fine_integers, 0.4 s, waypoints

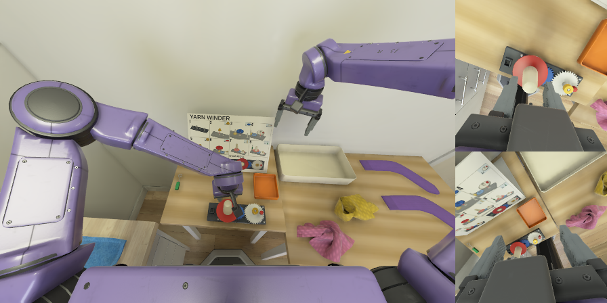R 520 -225 363, 0 0 -100, -42 -91 0, 94. L 348 2 162, 8 2 -100, 14 -99 -1, 45. Base. Head 0 52. Camera 125 0 727, 62 0 -79, 0 -100 0
52015,-22482,36331,30676,-6713,11,9400,34778,234,16229,-31180,-2242,-1259,4501,0,0,0,-13,9068

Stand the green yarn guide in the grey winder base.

52042,-22491,36327,30674,-6713,13,9400,38338,4651,19030,-28104,-11661,-2918,4801,-2,0,1,-6,9069
